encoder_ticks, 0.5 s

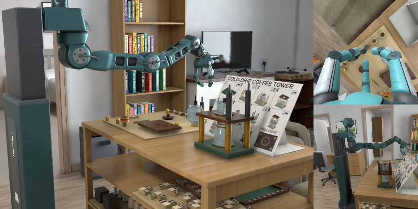R joints -1 77 39 12 -63 162, 795 31 1032, 25 1 -97, -93 -29 -24, 33, tips 0 -25 152, 21 12 153, -21 12 152. Torso joints 563. Base. Camera -503 -1444 1273, 55 82 -18, 83 -56 -1
2038,2923,2494,2181,1331,3894,33,0,-25,152,21,12,153,-21,12,152,563,0,0,2048

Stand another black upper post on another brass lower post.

2004,2883,2491,2170,1379,3907,33,0,-24,152,21,12,153,-22,12,152,563,0,0,2048
